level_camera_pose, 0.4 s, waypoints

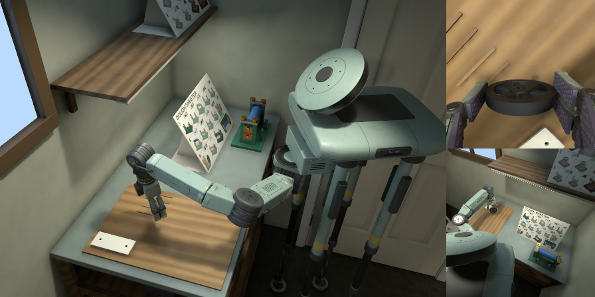R -213 986 929, 10 99 6, 50 0 -86, 76. Base. Camera 1082, 2 61 79, 100 -3 0
R447746482510599506550500414076 B500500500

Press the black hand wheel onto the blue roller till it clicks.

R476742506509599507560500420070
